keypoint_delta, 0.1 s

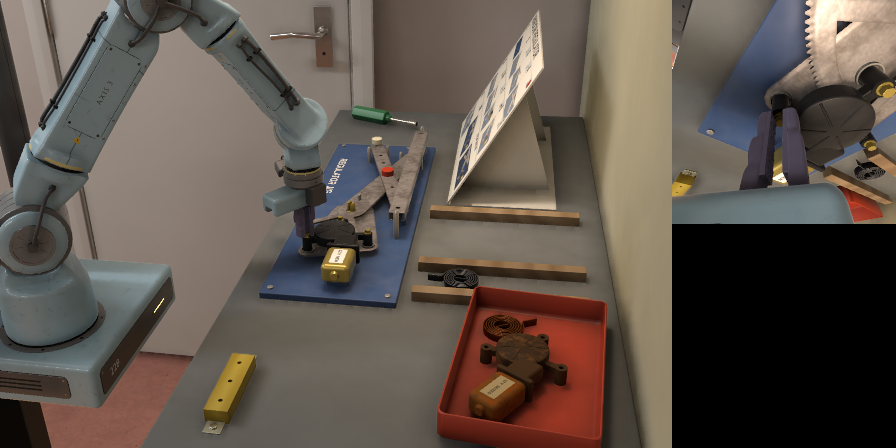R -79 672 1304, 0 100 0, 76 0 65, 8. Base. Camera 727, -2 46 89, 100 4 0

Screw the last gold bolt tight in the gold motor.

R499501499493500487505500517
